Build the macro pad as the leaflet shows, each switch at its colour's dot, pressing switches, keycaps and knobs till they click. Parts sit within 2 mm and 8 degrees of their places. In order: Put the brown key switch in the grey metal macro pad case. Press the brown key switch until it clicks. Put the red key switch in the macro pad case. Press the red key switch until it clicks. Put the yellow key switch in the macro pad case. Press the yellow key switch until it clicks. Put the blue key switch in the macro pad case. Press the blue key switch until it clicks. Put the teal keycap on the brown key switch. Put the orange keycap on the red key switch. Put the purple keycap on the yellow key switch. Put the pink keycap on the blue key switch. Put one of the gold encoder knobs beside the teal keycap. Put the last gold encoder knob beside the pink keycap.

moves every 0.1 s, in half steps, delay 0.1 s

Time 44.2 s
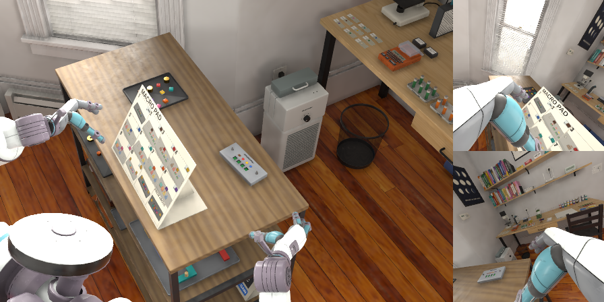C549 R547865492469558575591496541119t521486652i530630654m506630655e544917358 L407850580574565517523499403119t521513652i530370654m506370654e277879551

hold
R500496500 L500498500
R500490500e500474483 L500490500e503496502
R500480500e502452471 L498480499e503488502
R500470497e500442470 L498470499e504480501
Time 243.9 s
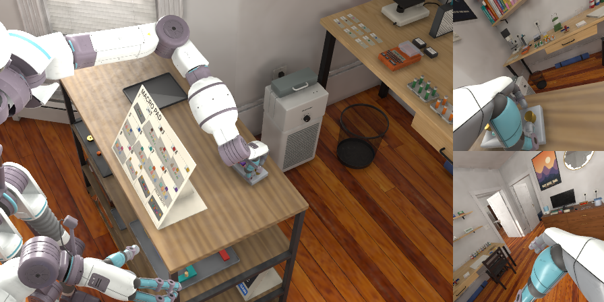C549 R467797417561558554569496427119t521486652i530630654m506630655e321827375 L539917589504600506446507416021t524472633i525414636m509446587e462814647

L500492500498500499500
L499480502494498498500
L495464504489494494500e488480529
L487450510486492492500e479474544
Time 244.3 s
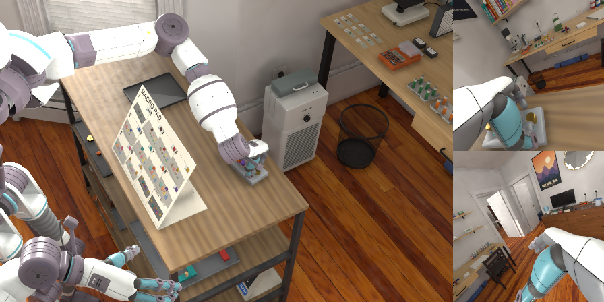C549 R467797417561558554569496427119t521486652i530630654m506630655e321827375 L539914589505600503447505416020t524470633i525414636m509445592e462813649

L469448522480490490500e461478569
L444454538474488488500e438482593
L421466553472486487500e419488609
L407468561469486485500e401492616
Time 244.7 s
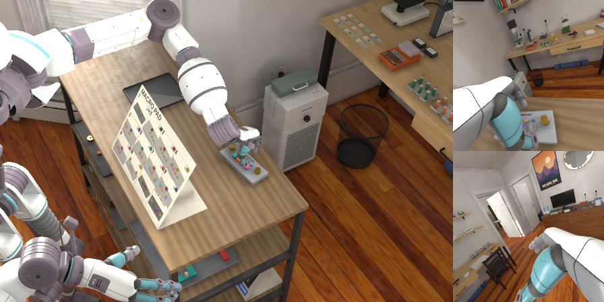C549 R467797417561558554569496427119t521486652i530630654m506630655e321827375 L531904594514598489454496411020t524470633i525414636m509445592e454808662

L407470561468486486500e394490613
L414468555470486487500e390490600
L427472545476488489500e403492580
L446474532482490491500e423492557
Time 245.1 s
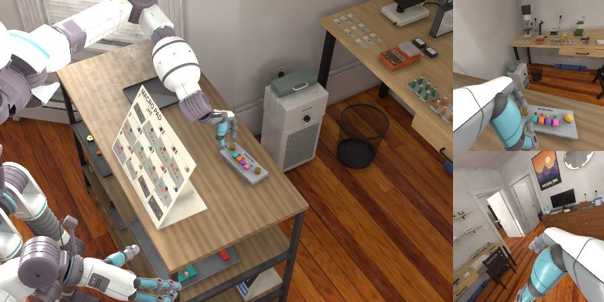C549 R467797417561558554569496428119t521486652i530630654m506630655e321827375 L514898604525593472461483410020t524469633i525414636m509445592e432807686

L464488521486494495500e448496536
L483490512
L490500507497498500500
hold
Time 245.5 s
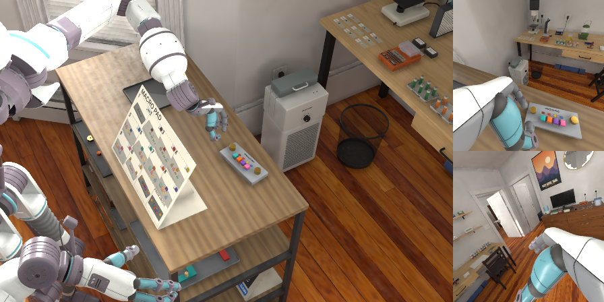C549 R467797417561558554569496427119t521486652i530630654m506630655e321827375 L506894609532588464464476410020t524469633i525414636m509445592e420805694

hold
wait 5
L502498501
hold
hold
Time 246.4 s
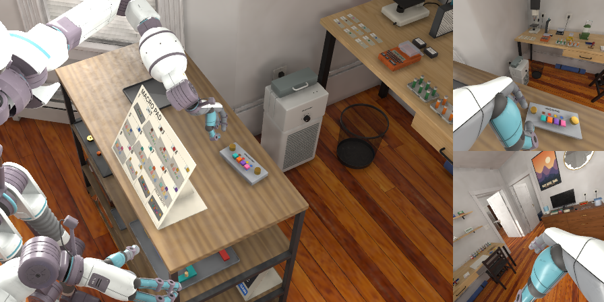C549 R467797417561558554569496427119t521486652i530630654m506630655e321827375 L506894609532588464465475410020t524469633i525414636m509445592e420805695

hold
hold
hold
hold
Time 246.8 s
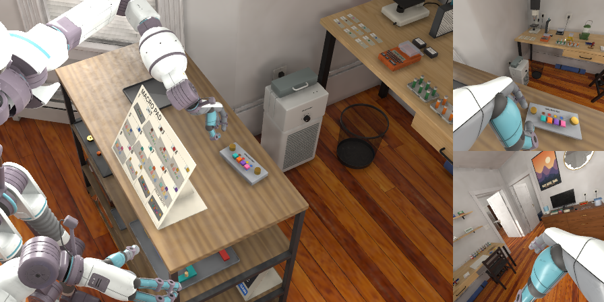C549 R467797417561558554569496427119t521486652i530630654m506630655e321827375 L506894609532588464465475410020t524469633i525414636m509445592e420805695

hold
hold
hold
hold
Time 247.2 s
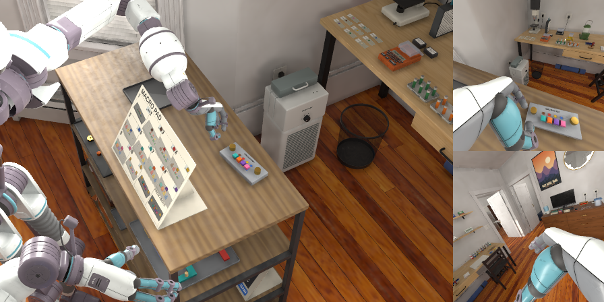C549 R467797417561558554569496427119t521486652i530630654m506630655e321827375 L506894609532588464465475410020t524469633i525414636m509445592e420805695

done
